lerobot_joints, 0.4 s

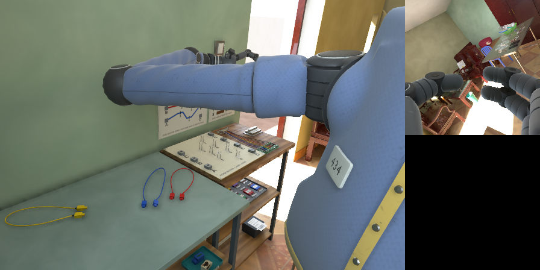R joints 81 27 90 98 20 57 58, 24 -956 488, -100 7 -3, 7 74 -67, 26, tips 0 -25 159, 15 23 160, -15 23 160. Torso joints 740. Base. Camera 399 287 684, -10 -91 -40, -100 9 5
{"j1.pos": 81.2, "j2.pos": 27.3, "j3.pos": 89.7, "j4.pos": 97.7, "j5.pos": 20.2, "j6.pos": 57.4, "j7.pos": 58.5, "grip.pos": 17, "thumb_x.pos": 0.0, "thumb_y.pos": -24.7, "thumb_z.pos": 158.7, "index_x.pos": 15.2, "index_y.pos": 23.4, "index_z.pos": 159.7, "middle_x.pos": -15.2, "middle_y.pos": 23.4, "middle_z.pos": 159.7, "t1.pos": 740.3, "forward.pos": 0.0, "left.pos": 0.0, "turn_left.pos": 0.0}

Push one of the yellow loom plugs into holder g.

{"j1.pos": 83.0, "j2.pos": 28.1, "j3.pos": 91.0, "j4.pos": 97.0, "j5.pos": 18.5, "j6.pos": 57.3, "j7.pos": 56.2, "grip.pos": 17, "thumb_x.pos": 0.0, "thumb_y.pos": -24.7, "thumb_z.pos": 159.0, "index_x.pos": 15.2, "index_y.pos": 23.2, "index_z.pos": 159.3, "middle_x.pos": -15.2, "middle_y.pos": 23.2, "middle_z.pos": 159.3, "t1.pos": 739.4, "forward.pos": 0.0, "left.pos": 0.1, "turn_left.pos": 0.0}
